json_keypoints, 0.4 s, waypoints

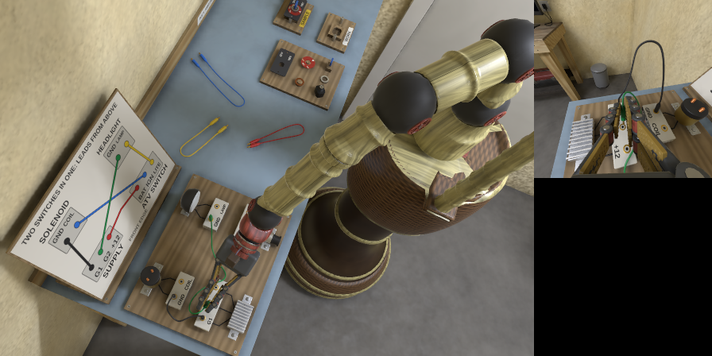R 404 643 991, 12 80 -58, 99 -13 3, 9. Base. Camera 368 780 2127, 3 -41 -91, -90 -40 15
{"arm": {"points": [389.3, 546.6, 1060.6, 389.3, 644.8, 990.2, 417.9, 641.2, 991.0]}, "base": [0.0, 0.0, 0.000]}

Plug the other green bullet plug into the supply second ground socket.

{"arm": {"points": [389.5, 548.3, 1058.2, 393.9, 646.0, 987.9, 413.8, 643.4, 988.5]}, "base": [0.1, 0.0, 0.000]}
